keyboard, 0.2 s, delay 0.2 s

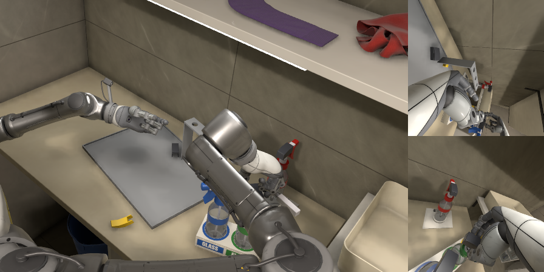R 206 745 724, 0 100 0, 98 0 18, 34, tips 14 25 134, 26 76 136, 7 76 135, -11 45 66. L -55 749 984, 66 -42 -63, -72 -60 -35, 14, tips 15 -29 134, 16 -72 136, 7 -47 80, -11 -43 71. Base. Camera 976, 6 63 78, 99 -10 0

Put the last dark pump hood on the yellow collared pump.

R> r13 x1 ring 0 -1 1 L> d1 f5 w3 i4 q2 j4 z6 thumb -1 6 0 index 0 -6 0
